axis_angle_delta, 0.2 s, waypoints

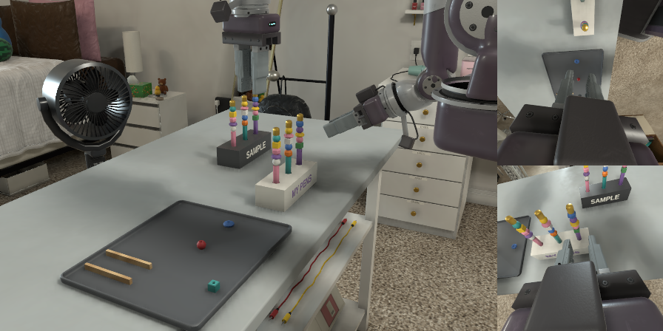R 418 19 923, 82 27 -50, 31 -95 0, 30. L 444 236 1041, -1 -1 -100, -100 -5 1, 25. Base. Camera -163 826 1206, 68 -65 -35, -69 -72 -1

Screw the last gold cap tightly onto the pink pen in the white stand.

done
